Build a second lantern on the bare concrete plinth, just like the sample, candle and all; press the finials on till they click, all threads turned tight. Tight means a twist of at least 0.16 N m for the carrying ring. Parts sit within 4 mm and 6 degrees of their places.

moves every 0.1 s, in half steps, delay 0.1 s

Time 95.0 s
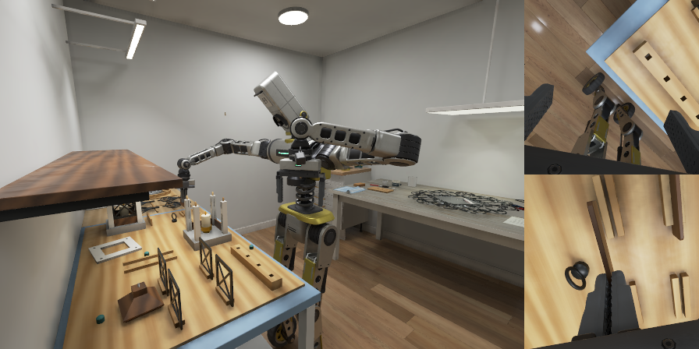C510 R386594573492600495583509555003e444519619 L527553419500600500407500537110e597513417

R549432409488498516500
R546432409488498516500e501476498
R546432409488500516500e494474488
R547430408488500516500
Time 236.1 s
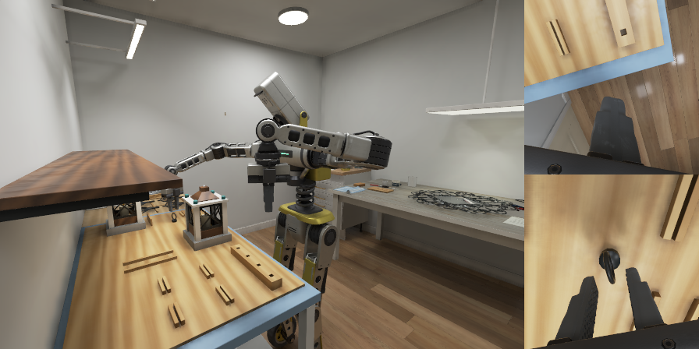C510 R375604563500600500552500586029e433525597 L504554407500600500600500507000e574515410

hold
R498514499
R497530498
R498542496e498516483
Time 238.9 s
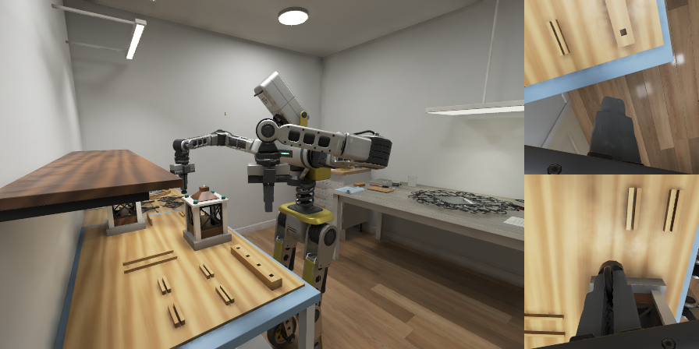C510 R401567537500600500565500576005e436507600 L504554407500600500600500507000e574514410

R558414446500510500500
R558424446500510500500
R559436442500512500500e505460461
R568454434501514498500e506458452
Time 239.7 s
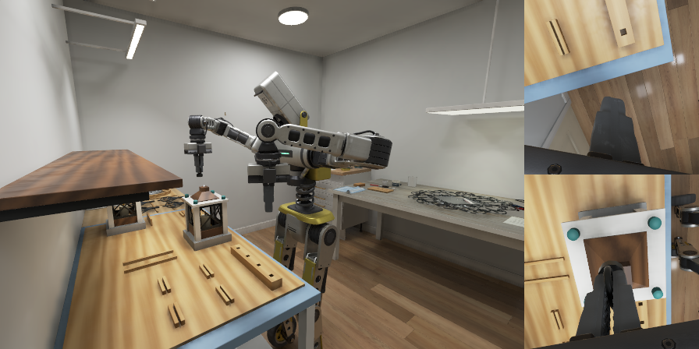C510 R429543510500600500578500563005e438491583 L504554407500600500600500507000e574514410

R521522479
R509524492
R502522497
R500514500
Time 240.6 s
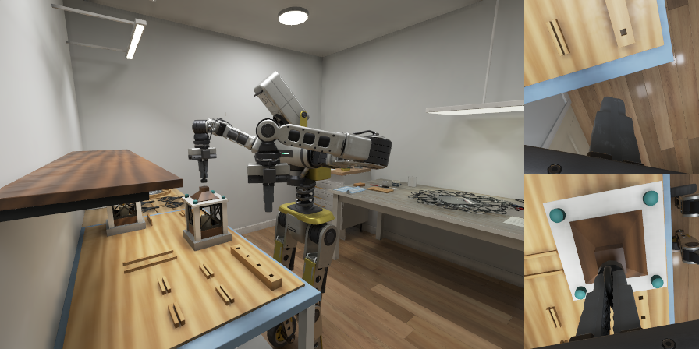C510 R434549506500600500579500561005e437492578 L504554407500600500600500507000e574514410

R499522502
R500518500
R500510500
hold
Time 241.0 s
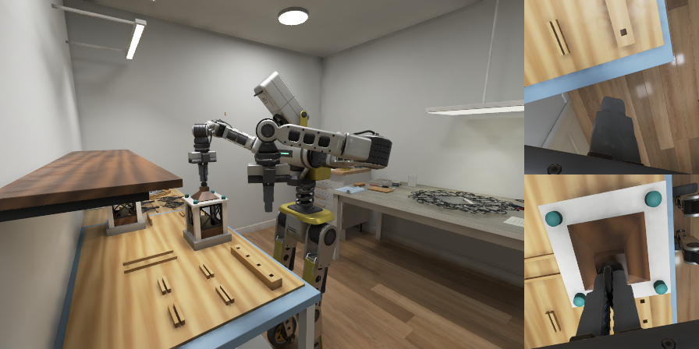C510 R434553506500600500580500560005e437493578 L504554407500600500600500507000e574514410

hold
R498500499500534500500
R498500499500568500500e508484496
R500502500500580500500
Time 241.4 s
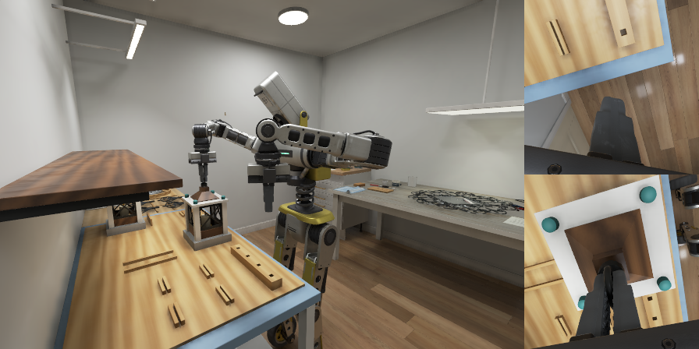C510 R433553506500600500589500545005e437493578 L504554407500600500600500507000e574514410

R500502500500580500500
R500500500501580498500
R500500500501574498540
R500502500500538500540
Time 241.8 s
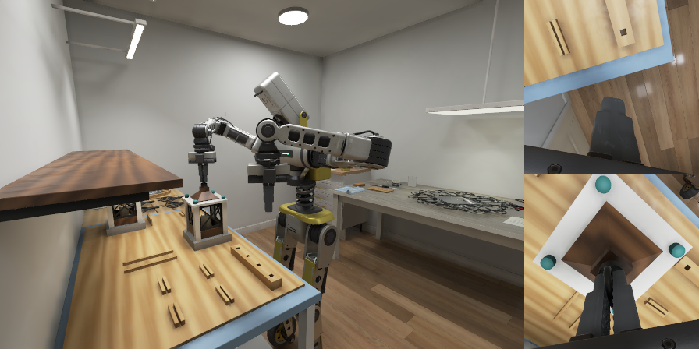C510 R434553506501600500599499486006e438490578 L504554407500600500600500507000e574515410

R500500500500494500532
R500500500500442500500e497504500
R500500500500404500500
R500500500500388500500
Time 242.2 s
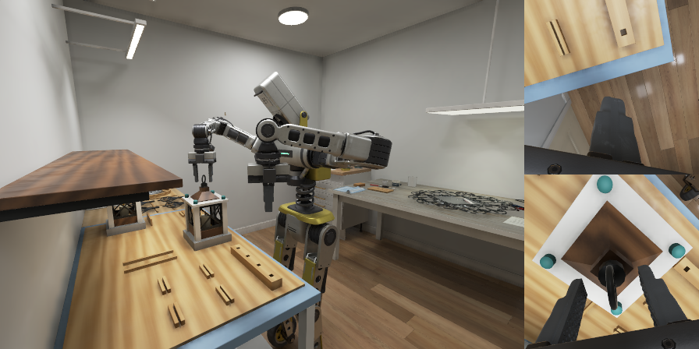C510 R434553506500600500600500505052e438490577 L504554407500600500600500507000e574514410

R499500502500384500500
R500500500500384500500e493516502
R500500500500384500500
R500500500500384500500
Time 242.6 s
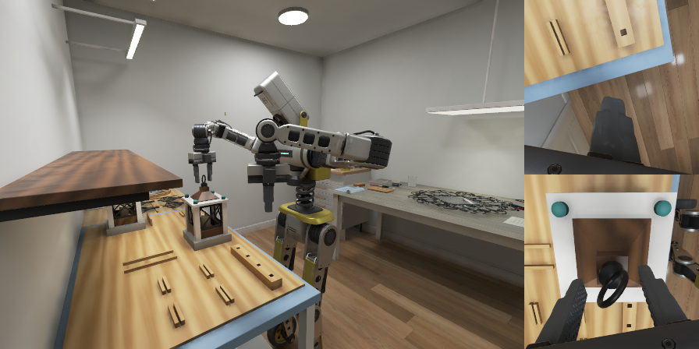C510 R434553506500600500560500580052e436494578 L504554407500600500600500507000e574514410

R500500500500386500500e494514501
R500500500500386500500
R500500500500384500500
R500502500500384500500e496512502
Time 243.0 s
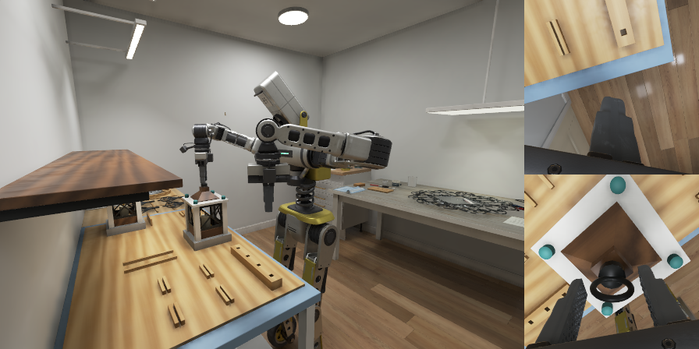C510 R434553506500600500477500597052e435498578 L504554407500600500600500507000e574514410

R499500502500386500500
R500500500500386500500
R500500500500394500460
R500500500500442500460
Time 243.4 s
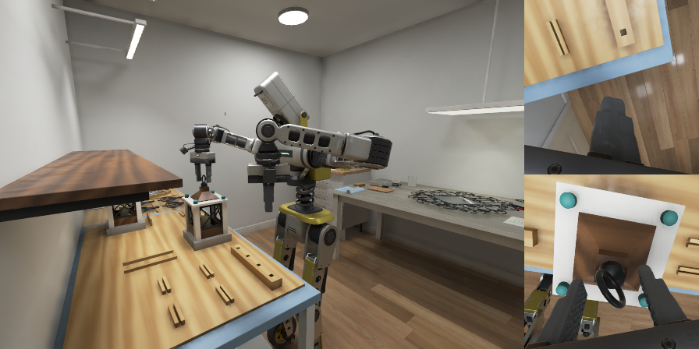C510 R434553506500600500411500546047e434501578 L504554407500600500600500507000e574514410

R500500500500500500469
R500500500500556500500e504488498
R500500500500596500500
R500500500500612500500
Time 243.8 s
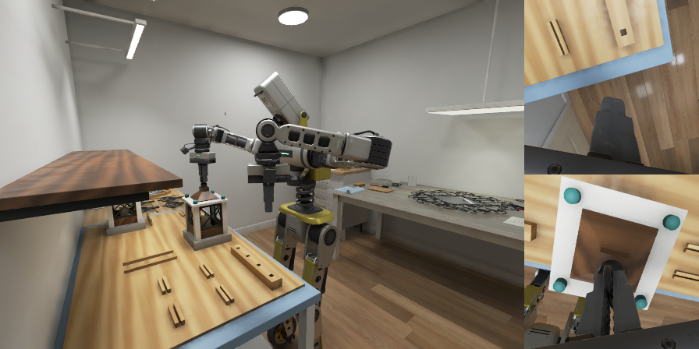C510 R433553506500600500418500557006e434501578 L504554407500600500600500507000e574515410

R500500500500616500500e506482499
R500500500500616500500
R500500500500616500500
R500500500501616498500e507482498
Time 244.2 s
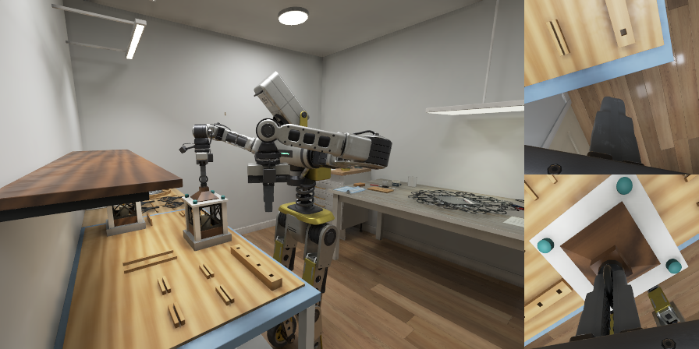C510 R434553506500600500491500600005e435498578 L504554407500600500600500507000e574514410

R500500500501616498500
R500500500500616500500
R500500500500616500500e508482499
R500500500500614500500
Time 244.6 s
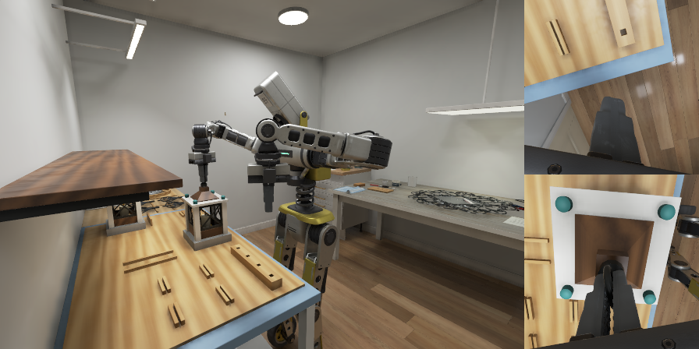C510 R433553506500600500571500571005e436495578 L504554407500600500600500507000e574514410

R500500500500614500500
R500500500500616500500e510478497
R500500500500606500540
R500500500500558500540
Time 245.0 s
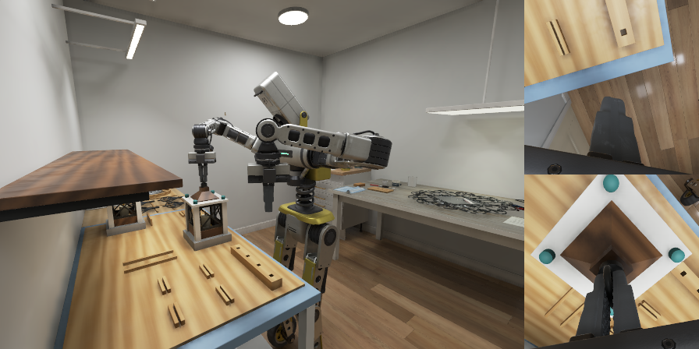C510 R433553506500600500600500492005e438490578 L504554407500600500600500507000e574514410

R500500500500500500538
R500500500500444500500
R500500500500404500500
R499500502500388500500e493516502
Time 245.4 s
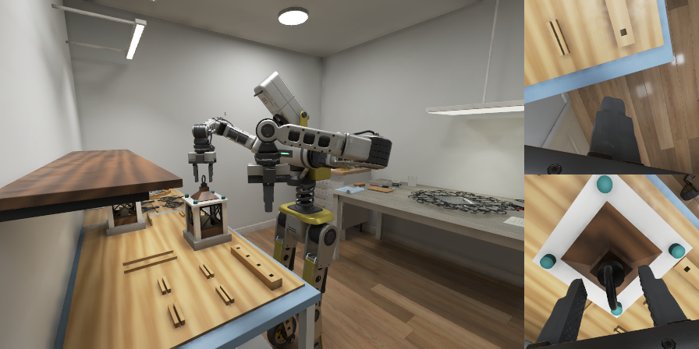C510 R434553506500600500600500505052e438490578 L504554407500600500600500507000e574514410

R499502502500386500500
R500500500500384500500
R500500500500384500500e493516500
R500500500500384500500
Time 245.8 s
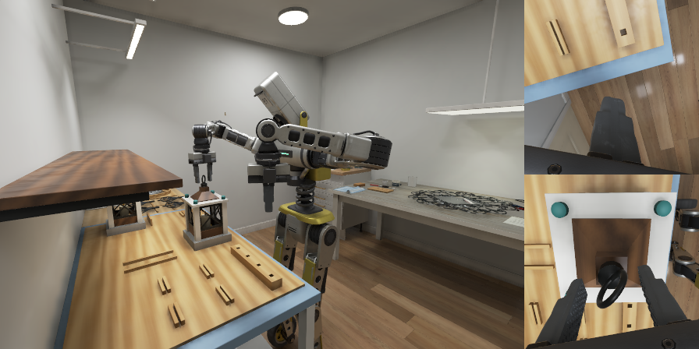C510 R433553506500600500560500580052e436495578 L504554407500600500600500507000e574515410

R500500500500384500500
R500500500500386500500e494514501
R500500500500386500500
R500500500500384500500
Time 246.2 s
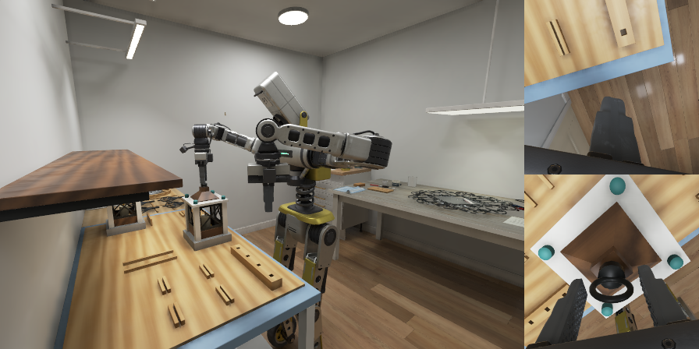C510 R433553506500600500478500597052e435498578 L504554407500600500600500507000e574514410

R500500500500384500500e496514499
R500500500500386500500
R501500498500392500500
R500500500500432500500
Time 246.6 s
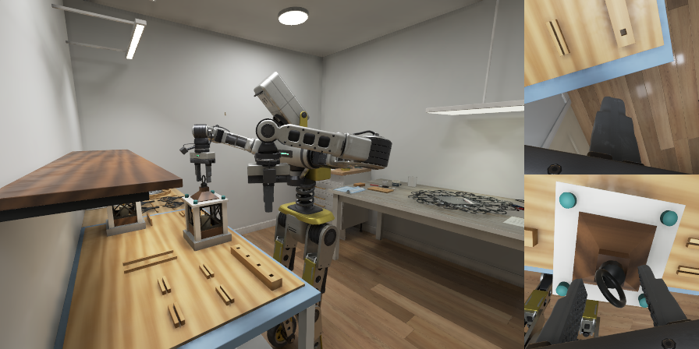C510 R434553506500600500411500546052e434501578 L504554407500600500600500507000e574515410

hold
hold
hold
R500502500500508500460
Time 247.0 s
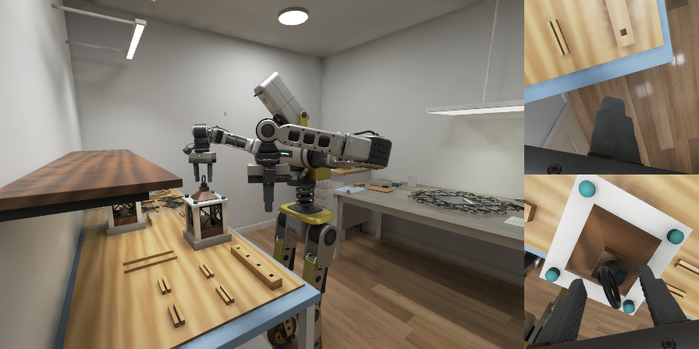C510 R433553506500600500404500528052e433503578 L504554407500600500600500507000e574515410

R500502500500524500460e503490500
R500500500500562500460
R501498498500596500487
R500500500500612500500
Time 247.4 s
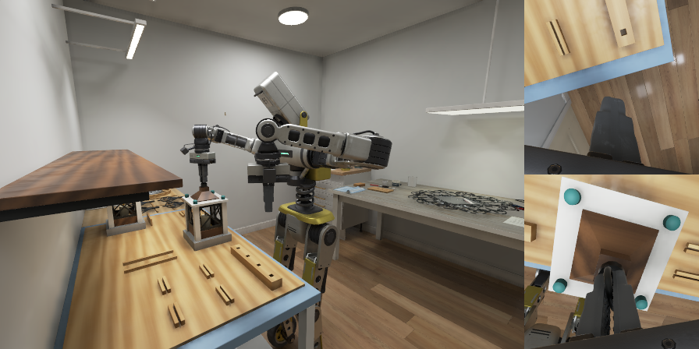C510 R433553506500600500418500558006e434501578 L504554407500600500600500507000e574514410

R500498500500616500500e506482499
R500498500500616500500
R500498500500614500500
R500500500500616500500e507482500
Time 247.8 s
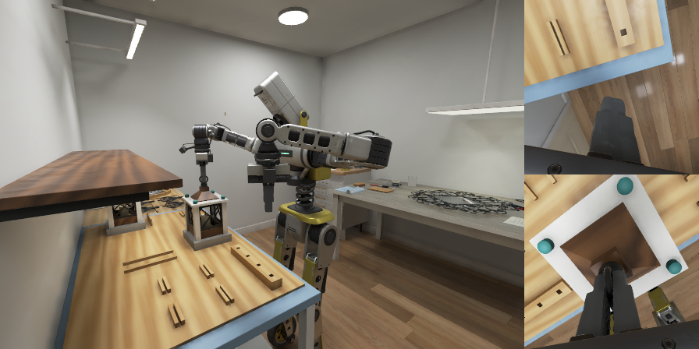C510 R433553506500600500491500600005e435498578 L504554407500600500600500507000e574514410

R500500500500616500500
R500498500500616500500
R500500500500616500500e508480499
R500500500500616500500
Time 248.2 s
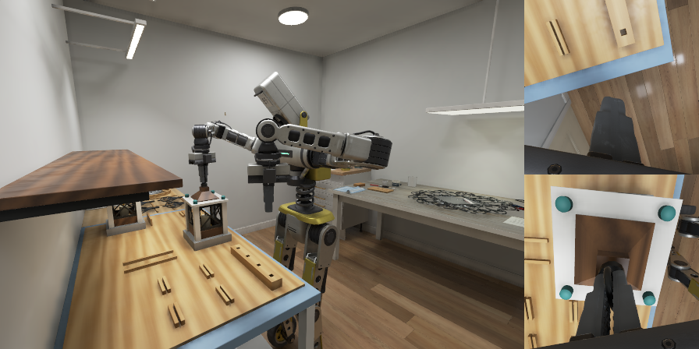C510 R434553506500600500571500571005e436495578 L504554407500600500600500507000e574514410

R500498500500614500500
R500500500500614500500e510480497
R500500500500606500540
R500498500500558500540
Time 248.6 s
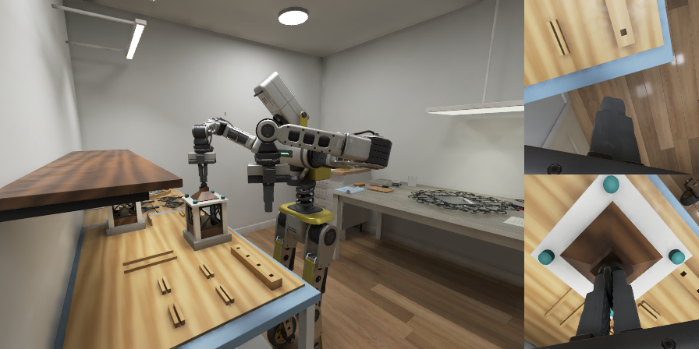C510 R433553506500600500600500492006e438491578 L504554407500600500600500507000e574514410

R500498500500500500532
R500500500500444500500
R500502500500404500500
R499502502500388500500e493516500
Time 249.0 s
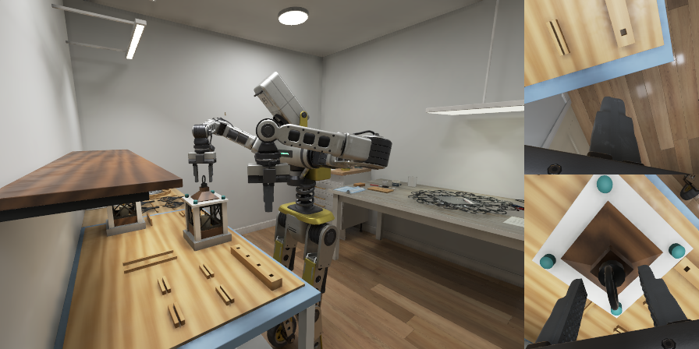C510 R434553506500600500600500505052e438491578 L504554407500600500600500507000e574514410

R499500502500386500500
R500500500500384500500
R500500500500384500500
R500500500500384500500e496510499
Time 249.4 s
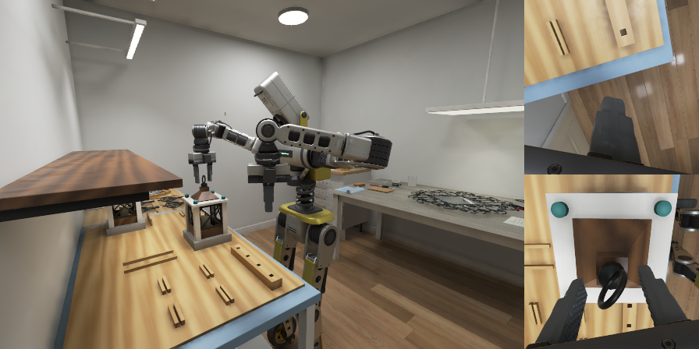C510 R433553506500600500560500580052e436495578 L504554407500600500600500507000e574515410

R500500500500386500500
R501500498500386500500
R500502500500384500500
R500500500500384500500e494514501
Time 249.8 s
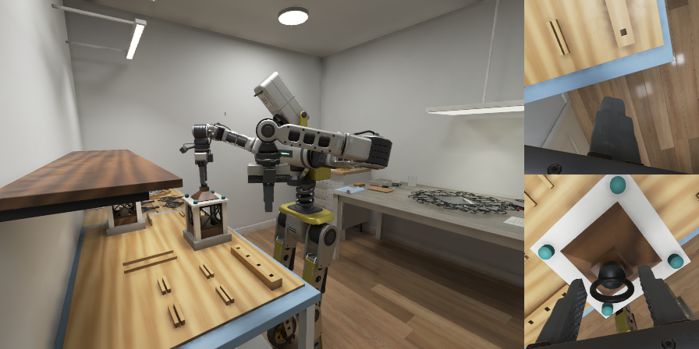C510 R433553506500600500478500597052e435498578 L504554407500600500600500507000e574514410

R500500500500384500500
R500500500500384500500
R500500500500394500460e497510500
R500500500500442500460
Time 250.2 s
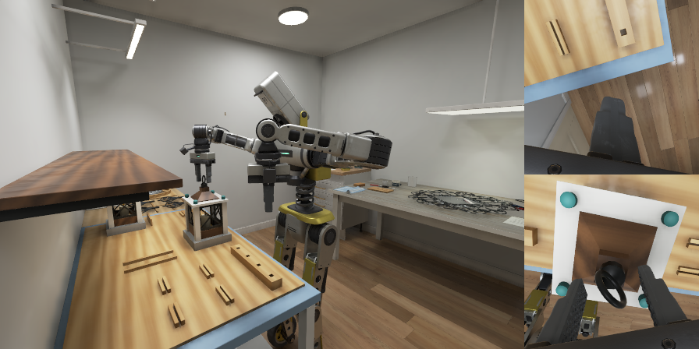C510 R433553506500600500411500546052e434502578 L504554407500600500600500507000e574514410

R500500500500500500460
R500500500500558500500
R500500500500596500500
R500500500500612500460e506482499
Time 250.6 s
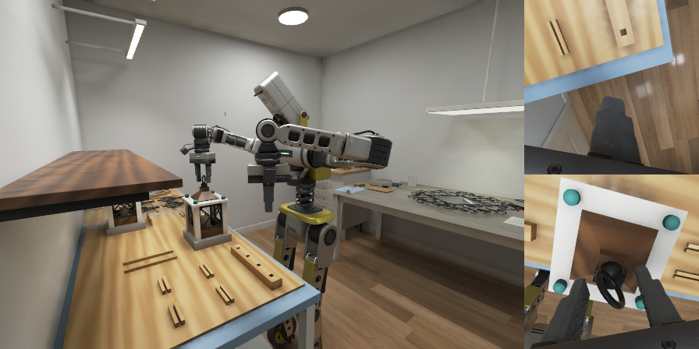C510 R433553506500600500418500557031e434502578 L504554407500600500600500507000e574514410

R500500500500616500483
R500500500500616500500
R500500500500616500500e506486499
R500500500500616500500
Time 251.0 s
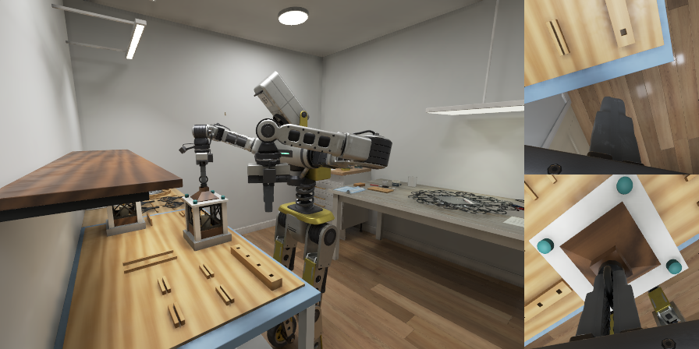C510 R433553506500600500491500600005e435499578 L504554407500600500600500507000e574514410

R500500500500614500500e507482500
R500500500500614500500
R500500500500616500500
R500500500500616500500e510478497
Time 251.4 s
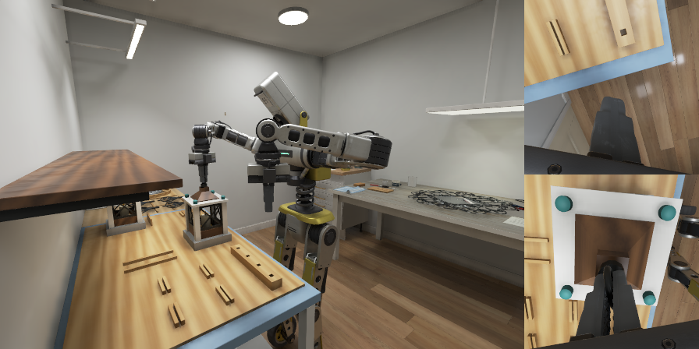C510 R434553506500600500570500571005e436495578 L504554407500600500600500507000e574514410

R500500500500616500500
R500500500501616498500
R500500500501608498500
R500500500500568500500
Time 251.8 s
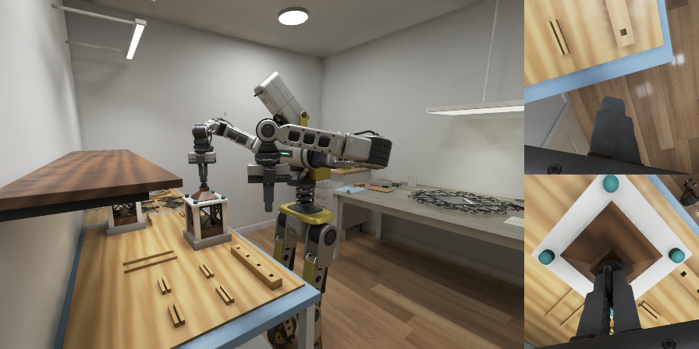C510 R433553506501600500600499492005e438491578 L504554407500600500600500507000e574514410

hold
hold
hold
R500500500500492500540e501496498
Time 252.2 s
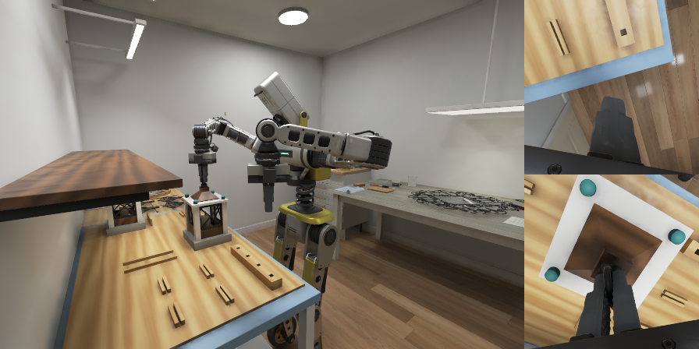C510 R434553506500600500596500473005e438490578 L504554407500600500600500507000e574514410

R500500500500476500540e501498498
R500500500500438500538
R500500500500404500500
R499500502500388500500
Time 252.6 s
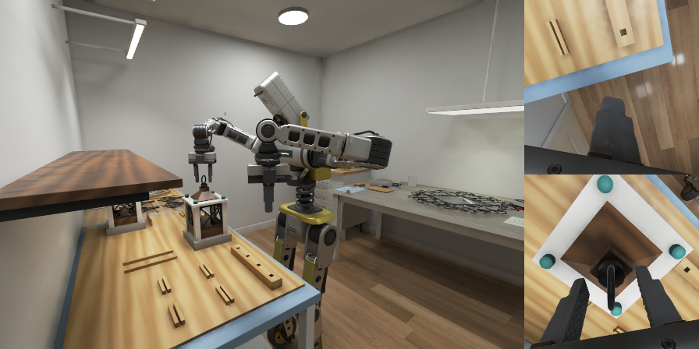C510 R434553506500600500600500506052e438490578 L504554407500600500600500507000e574515410

R499502502500386500500e492518501
R500502500500386500500
R501500498500384500500
R500500500500384500500e494514501
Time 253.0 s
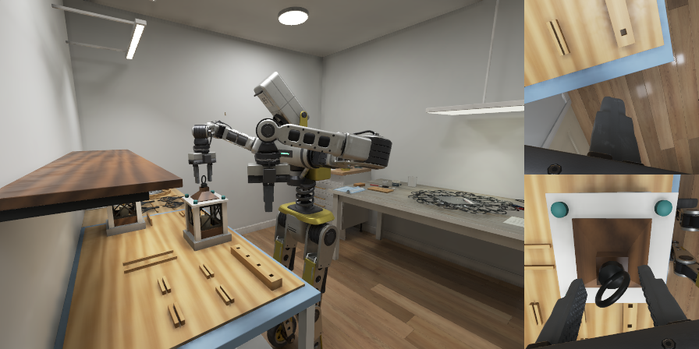C510 R433553506500600500560500580052e436495578 L504554407500600500600500507000e574514410

R500500500500384500500
R500500500500384500500
R500500500500386500500e496514499
R500500500500386500500
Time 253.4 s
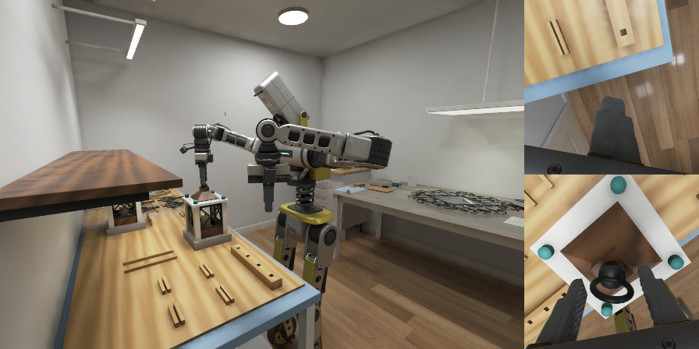C510 R434553506500600500477500597052e435499578 L504554407500600500600500507000e574514410

R500500500500384500500
R500500500500384500500e496512499
R500500500500394500460
R500500500500442500460
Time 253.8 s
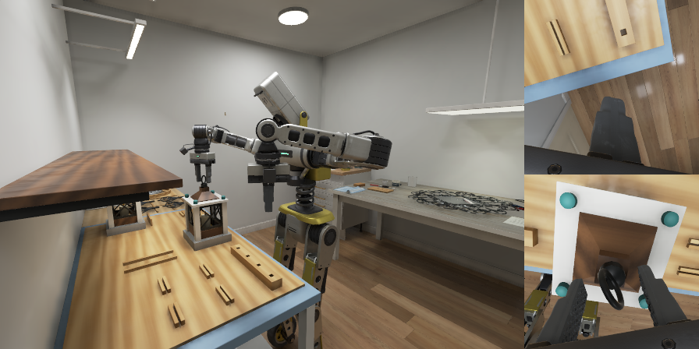C510 R433553506500600500411500546051e434502578 L504554407500600500600500507000e574514410

R500500500500500500463
R500500500500558500500
R500500500500596500500e504484501
R500500500500612500500
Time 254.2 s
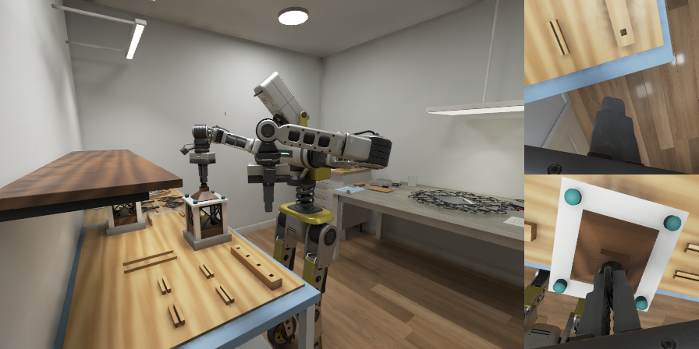C510 R433553506500600500418500557005e433502578 L504554407500600500600500507000e574514410

R500500500500616500500
R500500500500616500500e506484499
R500500500500616500500
R500500500500616500500
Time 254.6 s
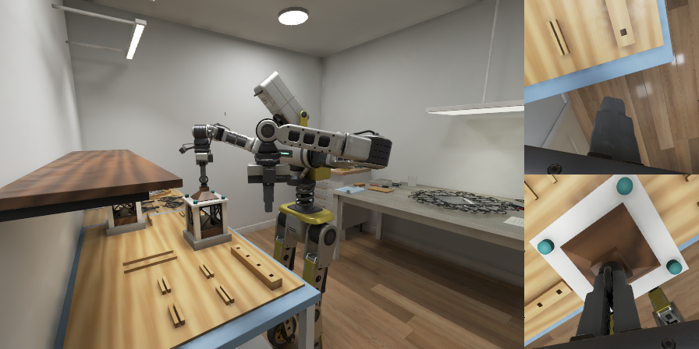C510 R433553506500600500491500600005e435499578 L504554407500600500600500507000e574514410

R500500500500616500500e508480499
R500500500500616500500
R500500500500616500500
R500500500500614500500
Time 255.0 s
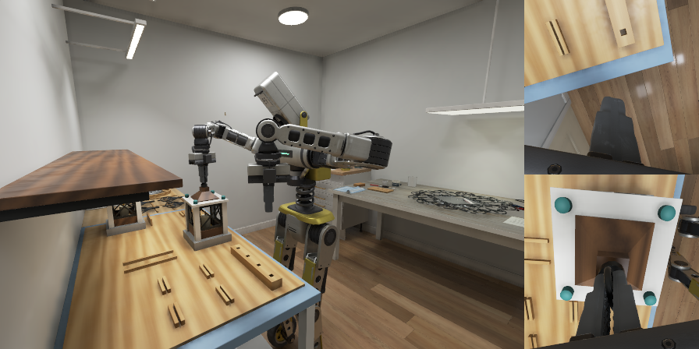C510 R434553506500600500571500571005e436495578 L504554407500600500600500507000e574515410

R500500500501614498500e510478497
R500500500501616498500
R500502500500606500540
R500502500500558500540
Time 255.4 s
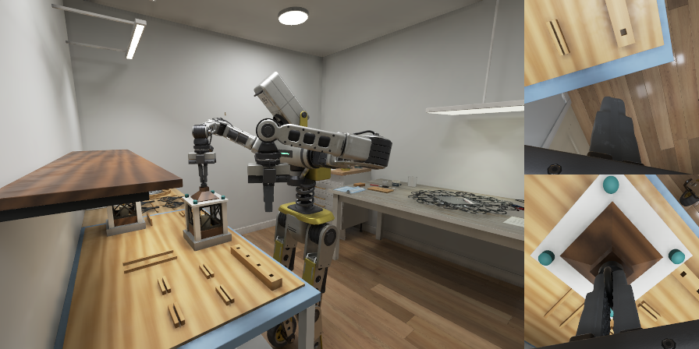C510 R433553506501600500600499492005e438491578 L504554407500600500600500507000e574514410

R500500500500500500540
R500500500500444500514
R500500500500404500500e493514502
R500500500500388500500
